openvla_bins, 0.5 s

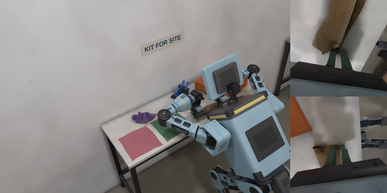R 611 86 1860, 13 82 56, 50 43 -75, 17. L 404 160 1802, 12 81 57, 48 46 -75, 16. Base. Camera 1213, -13 -82 -56

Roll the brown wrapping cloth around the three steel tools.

128 128 128 129 128 128 33 128 129 128 129 128 128 33 128 128 128
